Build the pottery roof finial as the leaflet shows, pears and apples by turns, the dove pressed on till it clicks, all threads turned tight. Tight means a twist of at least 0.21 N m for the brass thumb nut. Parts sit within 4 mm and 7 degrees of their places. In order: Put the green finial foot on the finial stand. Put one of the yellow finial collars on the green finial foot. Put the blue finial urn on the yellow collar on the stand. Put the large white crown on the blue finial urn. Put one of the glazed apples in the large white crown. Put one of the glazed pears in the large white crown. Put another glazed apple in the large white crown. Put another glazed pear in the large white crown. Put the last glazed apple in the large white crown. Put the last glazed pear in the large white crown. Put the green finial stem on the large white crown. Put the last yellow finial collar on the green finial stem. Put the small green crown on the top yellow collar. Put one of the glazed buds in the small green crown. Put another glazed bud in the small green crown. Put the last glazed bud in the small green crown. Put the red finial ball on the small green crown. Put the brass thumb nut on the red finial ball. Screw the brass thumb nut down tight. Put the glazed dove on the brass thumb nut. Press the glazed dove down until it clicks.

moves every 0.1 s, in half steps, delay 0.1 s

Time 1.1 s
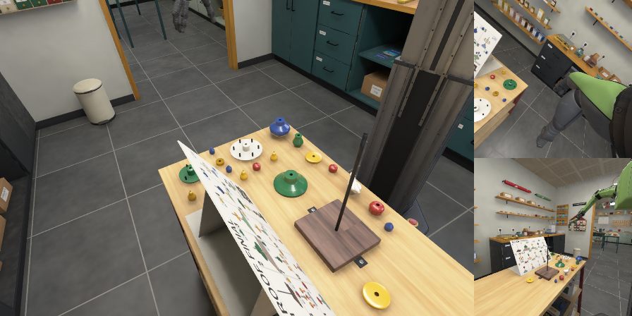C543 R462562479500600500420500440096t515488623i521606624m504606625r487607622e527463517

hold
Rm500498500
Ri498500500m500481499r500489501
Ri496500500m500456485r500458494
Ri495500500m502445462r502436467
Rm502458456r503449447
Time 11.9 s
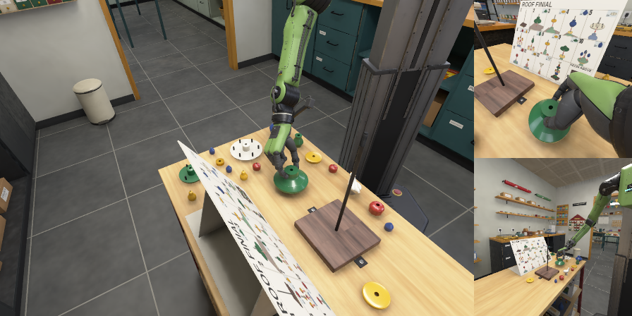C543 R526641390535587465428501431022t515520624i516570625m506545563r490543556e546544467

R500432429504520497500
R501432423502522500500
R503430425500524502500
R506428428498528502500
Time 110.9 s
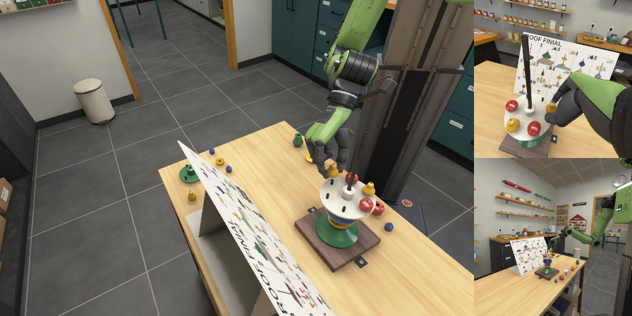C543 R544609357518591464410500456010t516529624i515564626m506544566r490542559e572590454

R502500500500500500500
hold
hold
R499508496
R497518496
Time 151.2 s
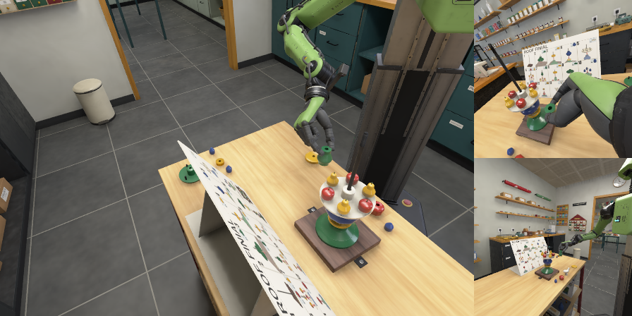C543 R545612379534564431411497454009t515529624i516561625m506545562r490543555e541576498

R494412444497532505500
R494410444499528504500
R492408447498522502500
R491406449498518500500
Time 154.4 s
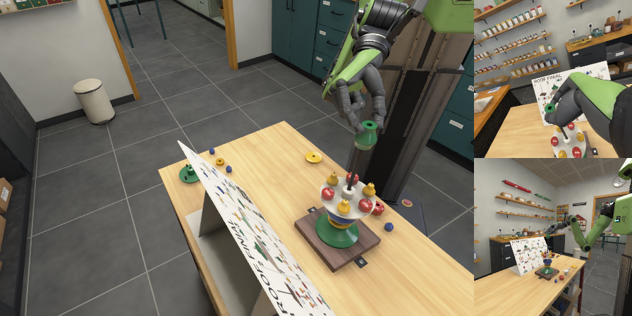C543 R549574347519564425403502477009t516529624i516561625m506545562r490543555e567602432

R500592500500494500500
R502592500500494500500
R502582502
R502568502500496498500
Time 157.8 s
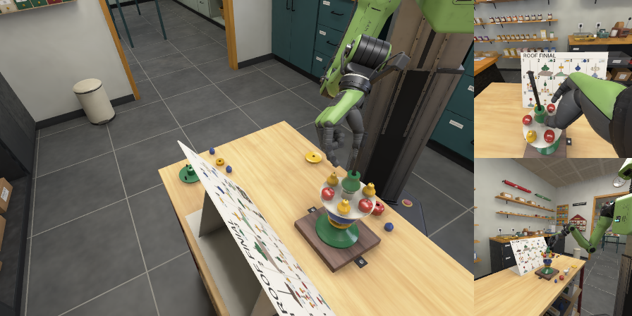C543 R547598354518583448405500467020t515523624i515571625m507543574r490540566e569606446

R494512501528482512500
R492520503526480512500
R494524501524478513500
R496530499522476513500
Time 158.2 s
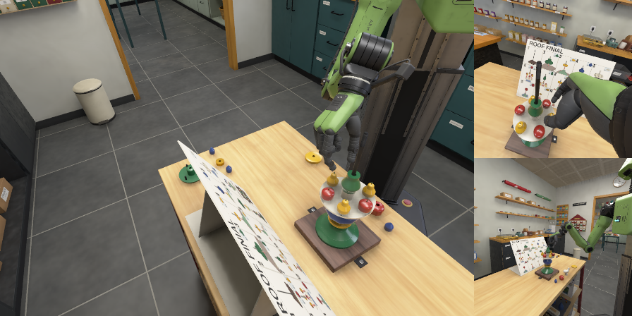C543 R546602355516594469411500455020t515523624i515571625m507543574r490540566e568604439

R498528498518478512500
R500522498513482508500
R502514500507488505500
R502506500
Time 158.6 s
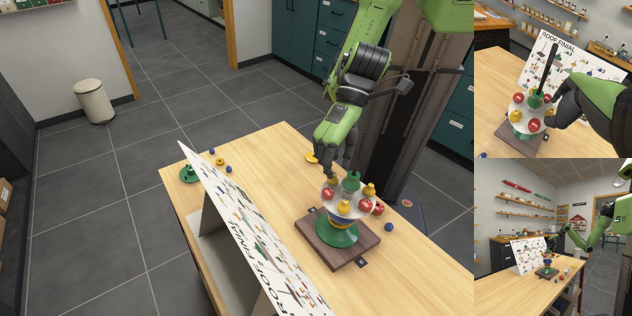C543 R546607355513598482419500442020t515523624i515571625m507543574r490540566e569604437

hold
R500500500500500500500
hold
R500508500
R498522500
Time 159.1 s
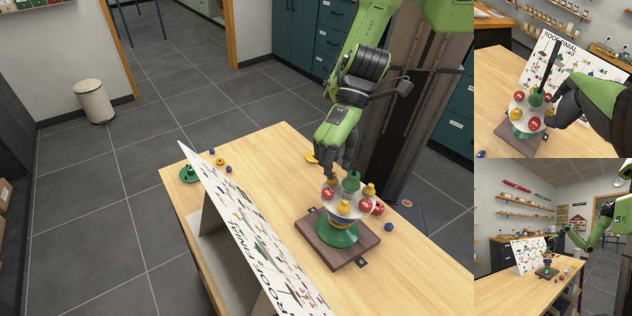C543 R546608355512598483419500441020t515523624i515571625m507543574r490540566e570604438

R498534500500498500500
R498538500
R503530504500498500500
R505514507
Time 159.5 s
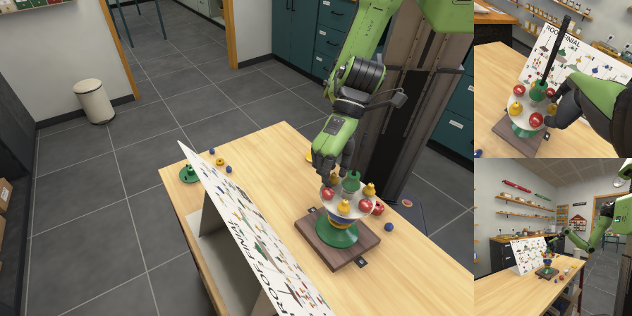C543 R545615356512598483420500440020t515523624i515571625m507543574r490540566e571605441

R505502507
R503498506
Ri499499500
hold
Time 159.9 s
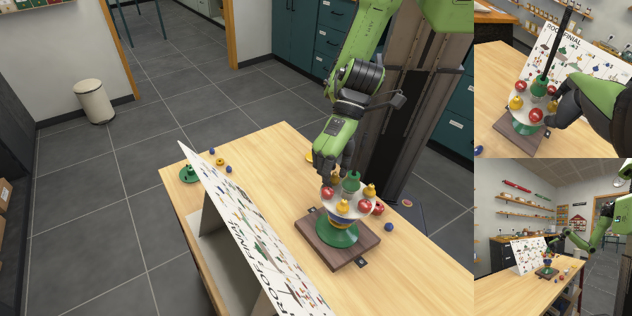C543 R546615357512598483420500440020t515523624i515572625m507543574r490540566e571606443

Ri500498500
hold
Ri500498501
hold
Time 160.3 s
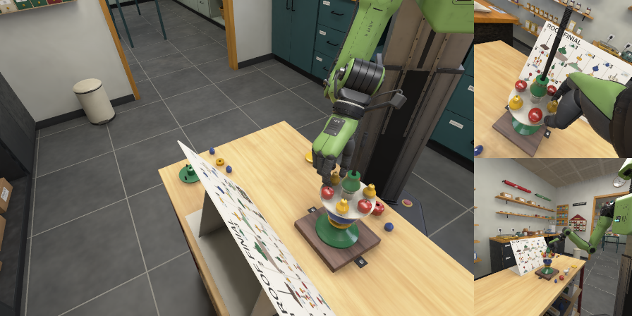C543 R546615357512598483420500440019t515523624i515571625m507543574r490540566e571606443

Ri500498500
hold
hold
R499480496t500498500i500501500
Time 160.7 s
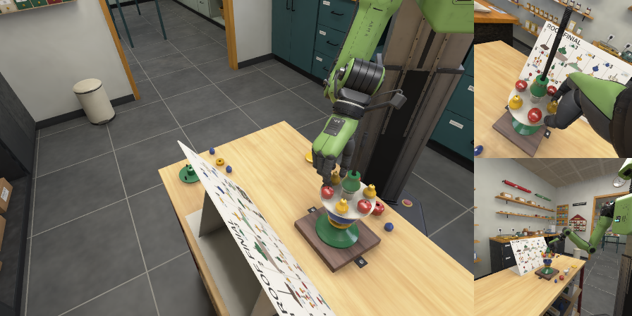C543 R546615357512598483420500440019t515523624i515570626m507543574r490540566e571606443

R497456496500502500500t500490500i500510500
R501442504494504503500t500482500i500519500
R505448521489504506500
R514480555483502508500
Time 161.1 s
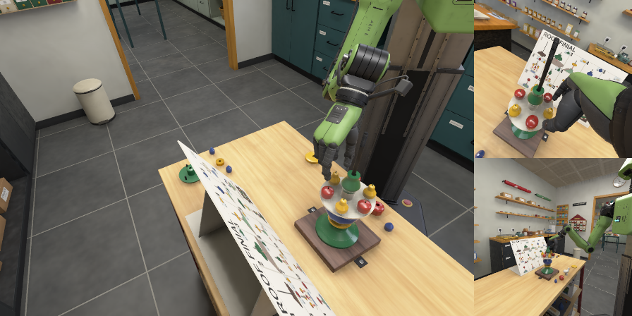C543 R546606357511597480419497441038t515511625i515584626m507543574r490540566e570605440

R518516582479500509500
R517548591481498507500
R514568585484496500500
R509578577487494496500
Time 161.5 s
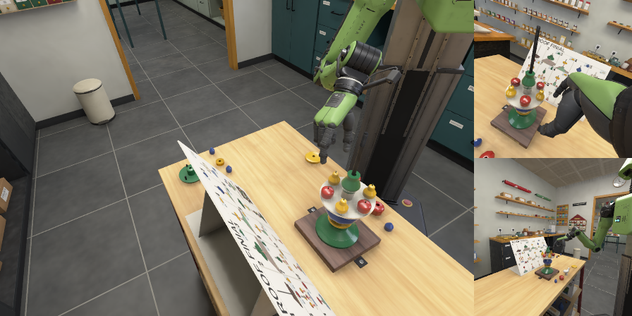C543 R549611373506594467420485442047t515505624i515589626m507543574r490540566e568606464

R503580574489490493500
R496578573489488492500
R490572572490486487500
R486566569492482483500
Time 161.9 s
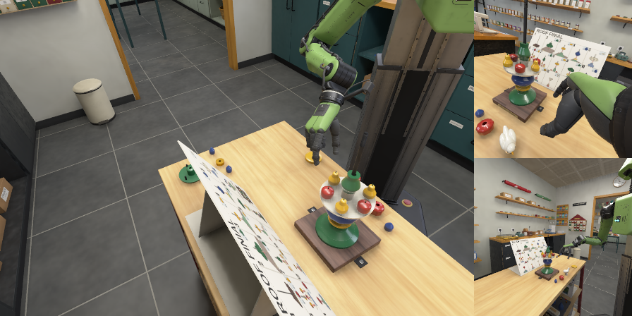C543 R549627389513591460423484438047t515505624i515589626m507543574r490540566e561593496

R481562567493480481500
R479556566493480479500
R477550566495480479500
R475542568495480479500
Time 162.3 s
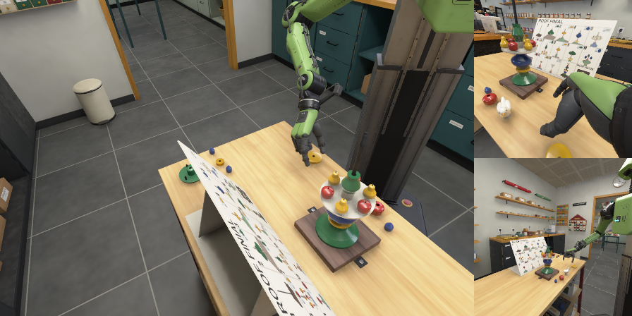C543 R546640403532585459431491428047t515505624i515589626m507543574r490540566e546573507

R472534573495480479500
R471526577493480479500
R471518579493482479500
R475510568493486483500
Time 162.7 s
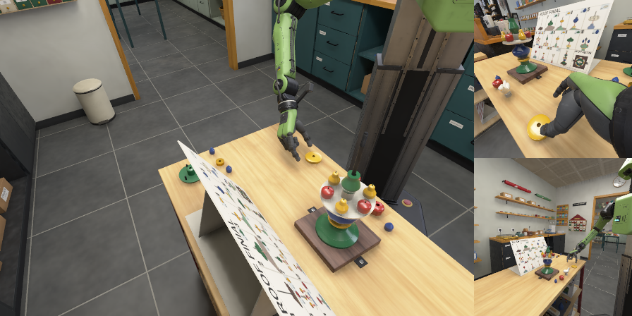C543 R540647419551577461441498419047t515505624i515589626m507543574r490540566e539561508

R483504551496490488500
R492500527499494494500
hold
hold
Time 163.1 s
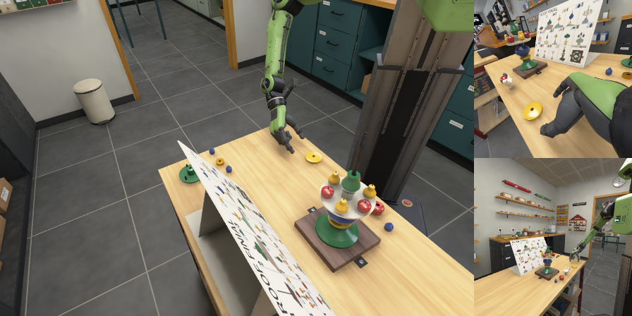C543 R537648429559572463446500416047t515505624i515589626m507543574r490540566e536557508

R500500500
hold
hold
R502500498
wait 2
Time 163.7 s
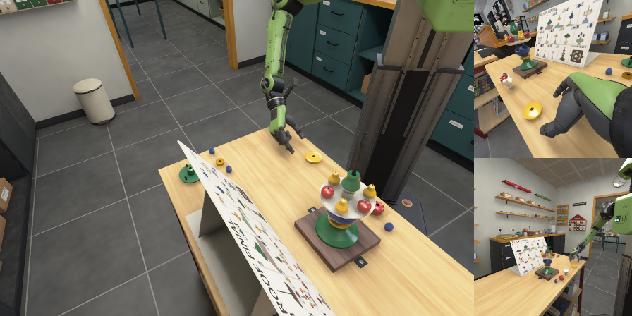C543 R537648429559572463446500416047t515505624i515589626m507543574r490540566e536557508

hold
hold
R519502489500504500500
R536506481498510500500
R541512476498518500500
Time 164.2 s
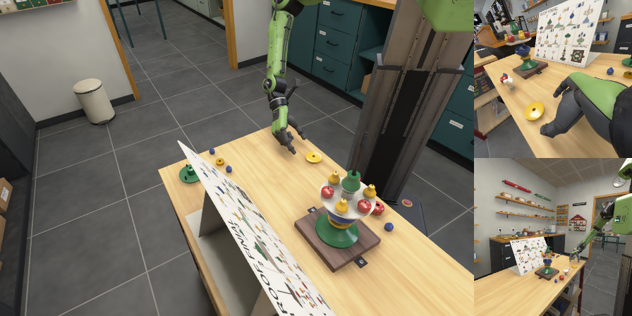C543 R540648427558572462445500417047t515505624i515589626m507543574r490540566e537558509

R539516476500522500500
R533518479500522500500
R526518482500520500500
R518516485500516500500
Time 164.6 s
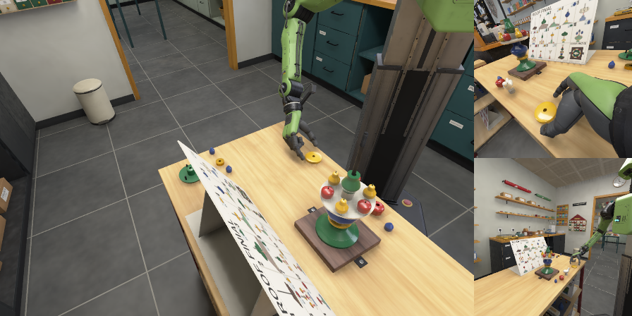C543 R547652422551572453433500426047t515505624i515589626m507543574r490540566e547566513

R512512488500512500500
R509512491500508500500
R509510495500508500500
R506506497
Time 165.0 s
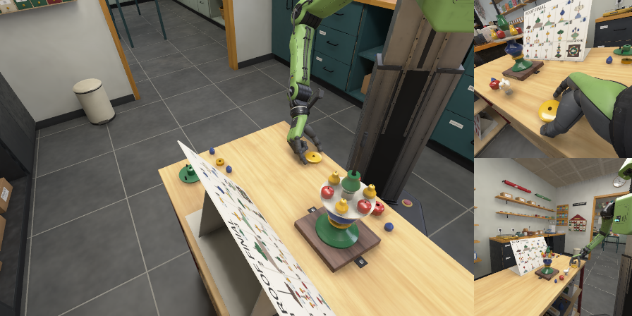C543 R550654420547572449427499432047t515505624i515589626m507543574r490540566e555573515

R502502498
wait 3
Rt500505500i500497500
Ri500496500
Rt500505500
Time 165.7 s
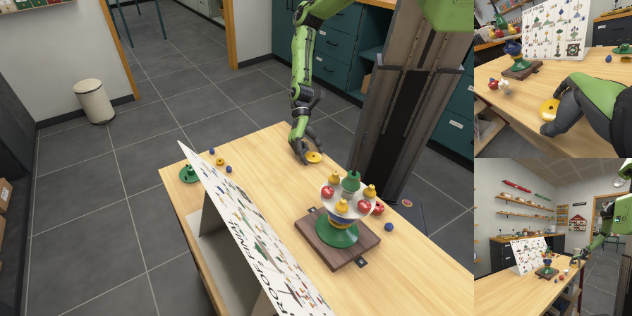C543 R550655419546572448426500433044t516506624i515588626m507543574r490540566e557574515

Rt499505500i500496500
Ri500496500
Rt499504500i500496500
Rt499504500i500496500
Ri500496500
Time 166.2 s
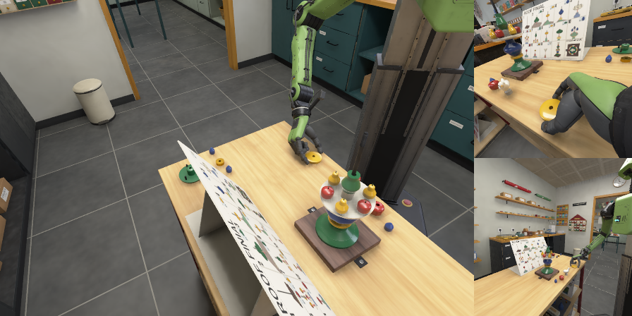C543 R550655419546572448426500433036t516512624i515582626m507543574r490540566e557574515

Rt499504500i500495500
Ri500500499
Ri500496500r500500499
Rt500508499i501492499m500500498r500500497
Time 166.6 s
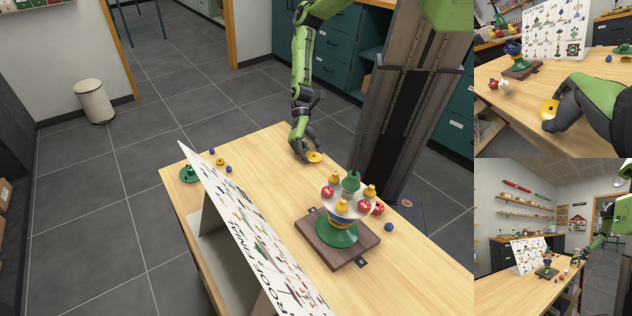C543 R550655419546572448426500433034t516513625i515580625m507543574r490540566e557574515

Rt500510499i501489499m500500497
Rm500500497r500500497
Rt500511499i501489499m500500497r500500497
Rm500500497
R500498500m500500497r500500497
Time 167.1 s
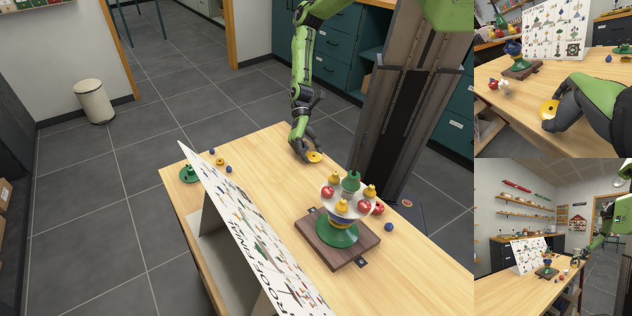C543 R550655419546572448426500433032t516514624i515578625m507543570r490540562e557574515

R500486500500494500500
R499472496500488500500m500500497r500501497
R499466490504490497500
R501468478505498495500
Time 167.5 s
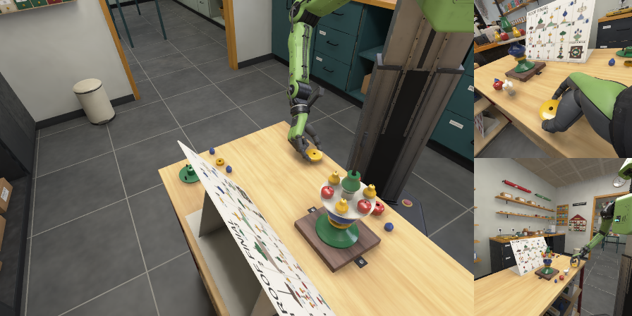C543 R550651419549572451429500429032t516514624i515578625m507544566r490541559e553571515

R503462451504508497500m500501497r500501498
R505452424502518500500
R504442417502524500500
R503438419500524502500m500501499r500501499
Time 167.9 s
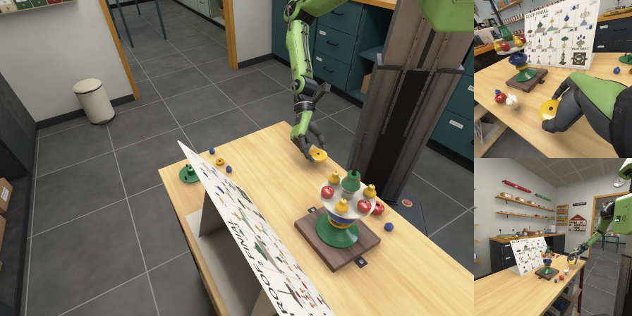C543 R550642407546572449424504436033t515514624i515578625m507544563r490542556e548570512

R499434421499524504500
R497430426497526505500
R496426430497526505500
R495422434497526505500
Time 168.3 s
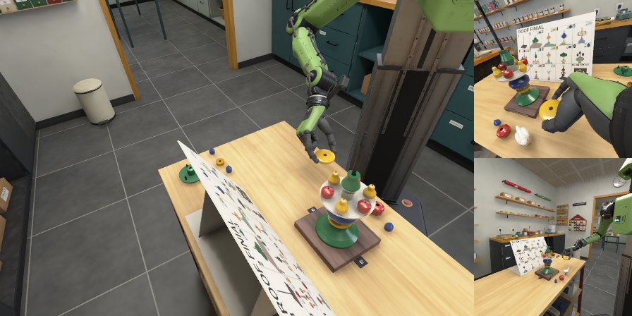C543 R549628391534573441413501451033t515514624i515578625m507545563r490543556e550578505

R493420438496526503500
R491418439496526503500
R490416441498524502500
R486412443500522502500
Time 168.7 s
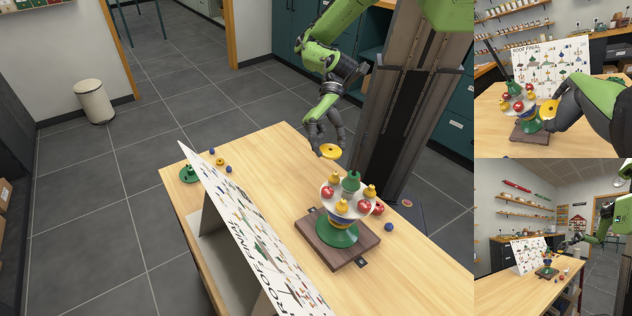C543 R547610377521572434405498468033t515514624i515578625m507545563r490543556e556591492

R482412446500518502500
R479410451500516502500
R481410454500512502500
R486406458500510500500
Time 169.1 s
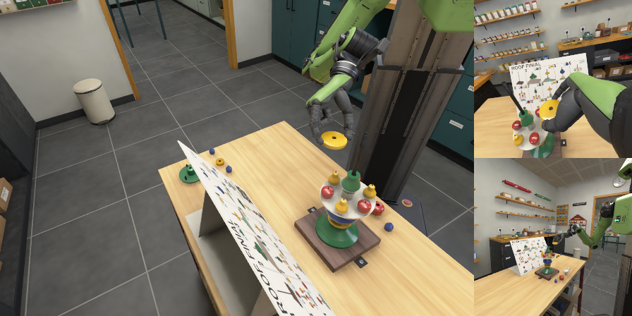C543 R543591366511572432402497481033t515514624i515578625m507545563r490543556e559601468

R494404460
R504408459
R519426451499492496500
R534446443499486494500
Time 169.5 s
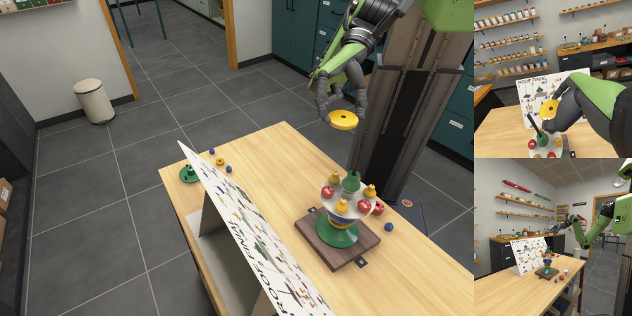C543 R543572357510572431401497484033t515514624i515578625m507545563r490543556e558599440

R535480449499484496500
R527506464500486500500
R516512482500492500500
R505506495
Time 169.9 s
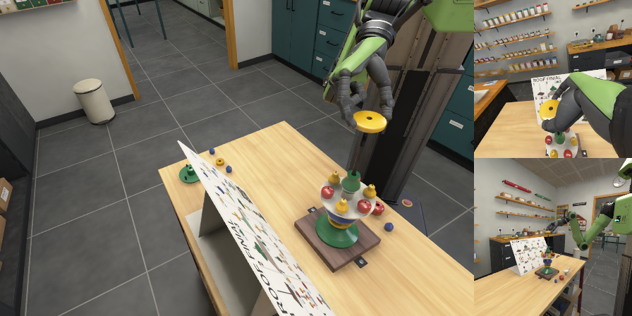C543 R550569347518572433404500473033t515514624i515578625m507545563r490543556e566598425

hold
R502500500
R502500500
R500506500
R498512498t502512499
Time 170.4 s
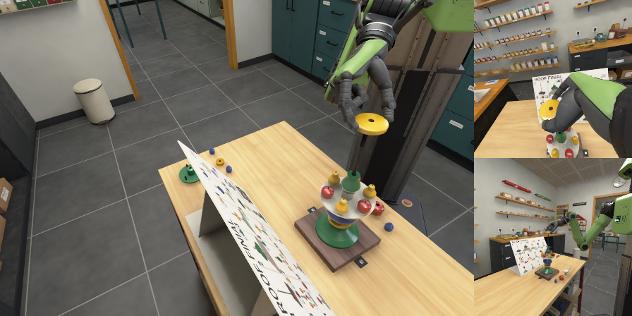C543 R550569347519572433404500473033t515514624i515578625m507545563r490543556e567598425

R498516498
R500516500500500500500
R500516500
R500514500
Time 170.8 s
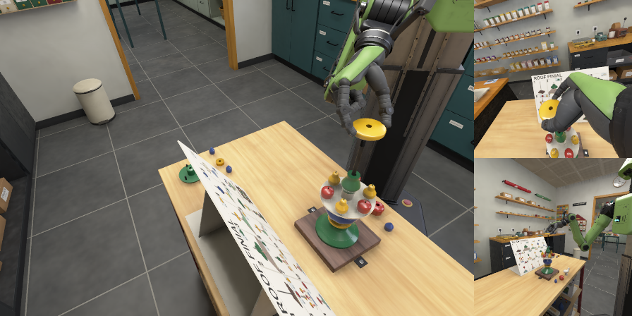C543 R550572347519572433404500473033t517514625i515578626m507545563r490543556e567600428

R500508500
hold
hold
R500524500500500500500
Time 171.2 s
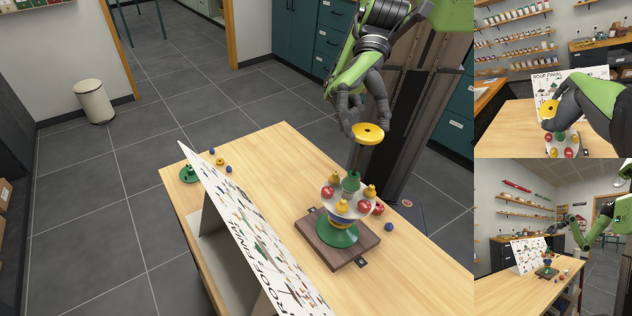C543 R550574347519572433404500473033t517514625i515578626m507545563r490543556e568600429

R500550500500498500500
R500572502t500511499
R500580502500496500500
R500576500500496500500
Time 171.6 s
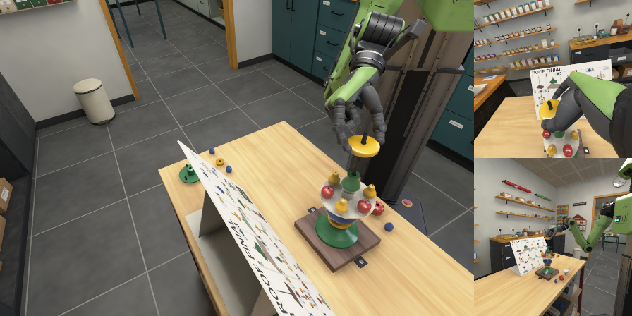C543 R550583347520572433404501471033t517514625i515578626m507545563r490543556e570604437

R500564500500496500500
R500544500
R500528500
R502512500
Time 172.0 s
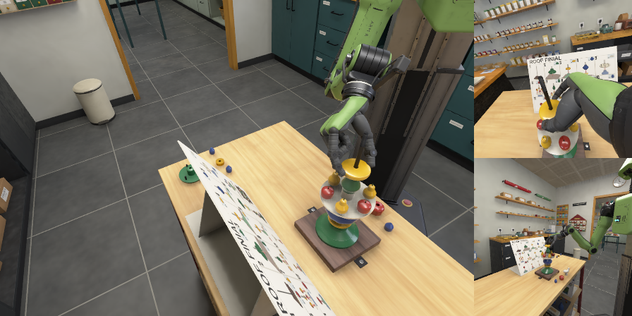C543 R550597347522572434405501469033t516514625i515578626m507545563r490543556e573607446

R502504500
hold
R500502500
Rt499508499i500492499
Rt500503500i500497500
R500502500500500500500t500499500i500501500
Rt500498500i500502500
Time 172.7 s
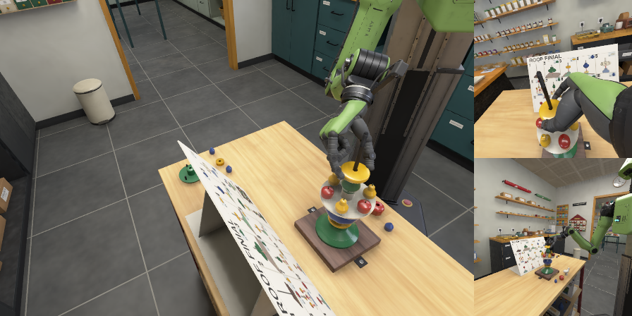C543 R550599347522572434405501469034t516514625i515579626m507545563r490543556e573607447

Rt500497500i500503500
Rt500496500i500504500
R500498500t499494500i500507500m500499505r500498504
Rt499496500i500505500m500498507r500497506
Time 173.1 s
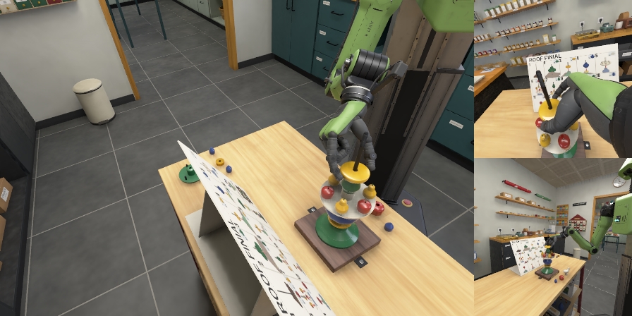C543 R550599347522572434405501469039t517510625i515583626m507545563r490543556e573607448

Rm500499508r500497507
Rm500500506r500499506
Rm500500505
Rr500501503
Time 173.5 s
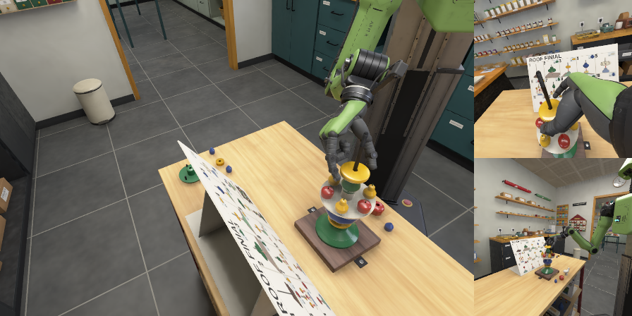C543 R550599347522572434405501469044t516507625i515587626m507544572r490539564e573607448

hold
hold
R500498502
R497488510500502500500
R495478519500504500500
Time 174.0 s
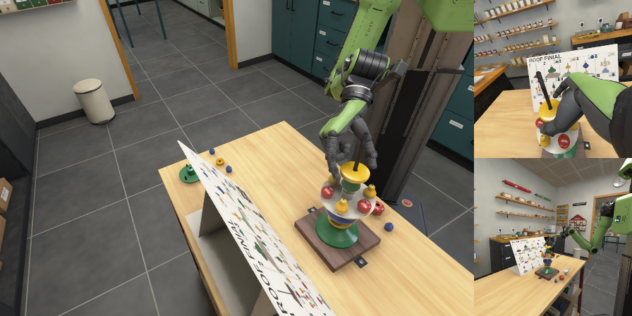C543 R550598347522572434405500469044t516507625i515587626m507543574r490540566e573607448

R493474523500506500500
R493476523500506500500
R496486515
hold
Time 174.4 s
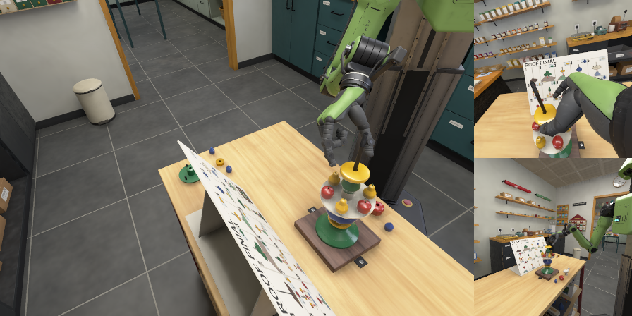C543 R548593352519572433404500473044t516507625i515587626m507543574r490540566e570606449

hold
hold
R483500521500506502500t500507500i500493500
R462502544499512504500t500510500i500489500
R442516561499516506500t500510500i500489500
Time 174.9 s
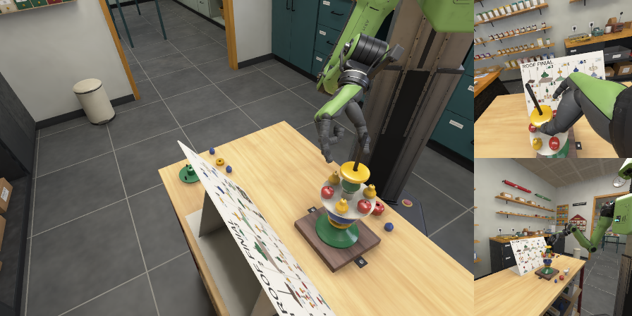C543 R545593355516572433403499476039t516510625i515583626m507543574r490540566e567605451

R428530563501518506500t500509500i500490500
R419542558503518504500t499508500
R418550550503516504500t500501499i500496499
R420554546502512502500t500506498i500491498m500500497r500500497
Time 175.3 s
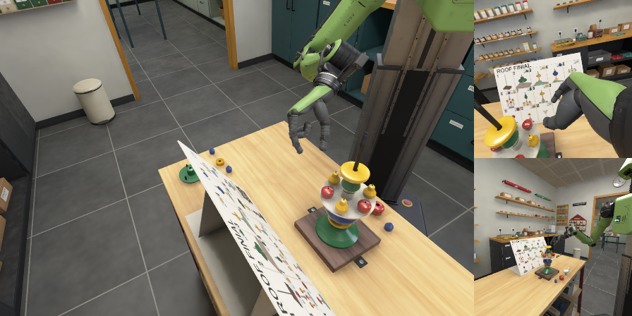C543 R530601368505573432401496488022t515521625i515571626m507543574r490540566e552597470

R420554546502510502500t500501500i500498500m499500500r500499500
R416552546502510500500t500505500i500496500m499500500r500500499
R416550546502510500500t500500501i500504501m500500502r500500502
R414550549502510498500
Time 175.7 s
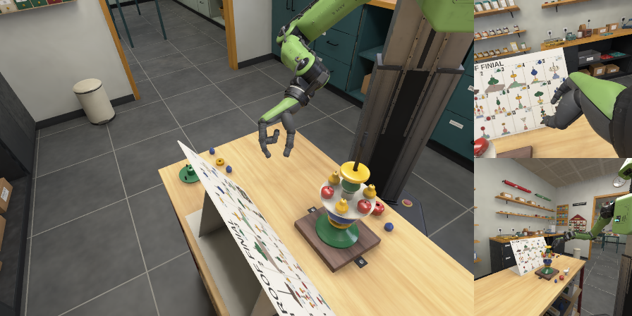C543 R512612378500574432400496496016t515524624i516567625m506543573r490540565e539582484

R414550549502510498500r500500501
R416548550504508497500
R417546552502508498500
R417544552502508498500
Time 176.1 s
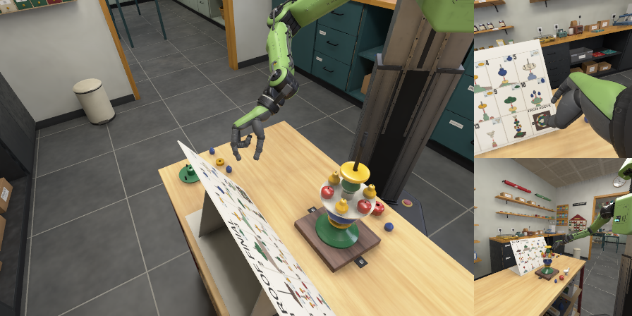C543 R494623388497575434400498502019t515523625i516570626m506543574r490540566e531569490

R417542554502508498500
R417542558500508498500
R420540560500508498500
R422538564498506498500
